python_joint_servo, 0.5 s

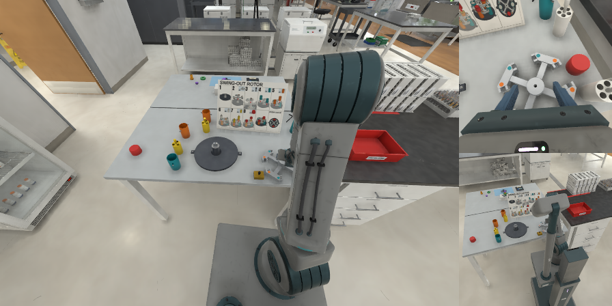R joints -18 21 -31 141 149 19 35, 503 -74 87, 59 -10 -80, -16 -99 0, 72. Torso joints 532. Base. Head 6 50. Camera 0 158 689, 64 7 -76, 11 -99 0
arm.servo_j([-0.321, 0.372, -0.540, 2.456, 2.606, 0.328, 0.603])
arm.gripper.move(0.072)
torso.move(0.532)
base.move(0.000, 0.000, 0.000)
head.move(0.105, 0.871)

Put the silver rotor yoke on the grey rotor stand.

arm.servo_j([-0.313, 0.514, -0.534, 2.424, 2.646, 0.434, 0.608])
